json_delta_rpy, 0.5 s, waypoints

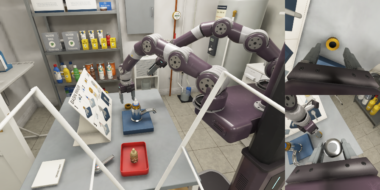R 553 250 227, 31 58 -75, 88 -47 0, 54. L 522 431 63, 0 0 -100, 11 -99 0, 70. Base. Camera -393 651 643, 81 -29 -50, -35 -94 -3

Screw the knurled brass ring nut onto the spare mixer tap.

{"right": {"position": {"x": 0.3, "y": 0.1, "z": 0.0}, "grip": 0.47}, "left": {"position": {"x": 0.0, "y": -0.9, "z": -45.5}, "rotation": {"roll": 0.0, "pitch": -0.1, "yaw": 0.0}}, "base": {"forward": 0.0, "left": 0.1, "turn_left": 0.0}}
